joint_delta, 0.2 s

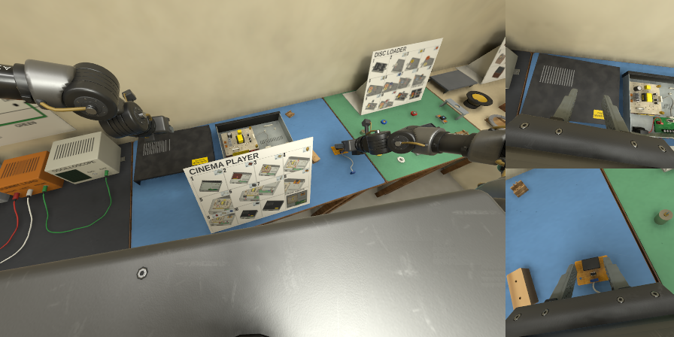R joints 61 71 -104 93 -14 -19 -82, 524 -521 39, 57 2 -82, 3 -100 -1, 50. L joints 107 33 -124 120 -57 -34 -9, 571 239 235, 57 0 -82, 0 -100 0, 46. Torso joints 874. Base. Camera 115 -11 701, 47 -8 -88, -17 -99 0

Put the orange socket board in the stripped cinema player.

R481480498468521509496500 L501500500502499499502500 B500500500
